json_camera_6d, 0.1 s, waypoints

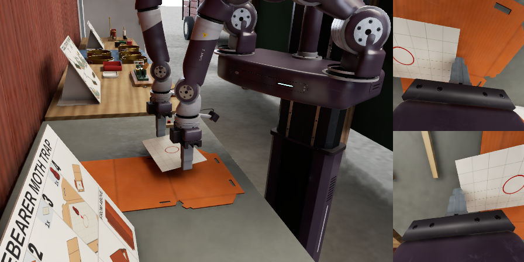R -123 8 1151, -5 92 39, 38 38 -84, 0. L -28 96 953, -3 93 38, 38 36 -85, 0. Base. Camera 498, 4 -92 -38
{"right": {"position": [-0.123, 0.008, 1.151], "rotation": [0.922, -0.114, 0.370, 0.385, 0.381, -0.841], "gripper": 0.000}, "left": {"position": [-0.028, 0.096, 0.953], "rotation": [0.924, -0.121, 0.363, 0.382, 0.358, -0.852], "gripper": 0.000}, "base": [0.000, 0.000, 0.000]}

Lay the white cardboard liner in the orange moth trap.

{"right": {"position": [-0.078, 0.028, 1.123], "rotation": [0.945, -0.096, 0.312, 0.325, 0.369, -0.871], "gripper": 0.000}, "left": {"position": [-0.004, 0.114, 0.923], "rotation": [0.945, -0.092, 0.312, 0.324, 0.370, -0.871], "gripper": 0.000}, "base": [0.000, 0.000, 0.000]}
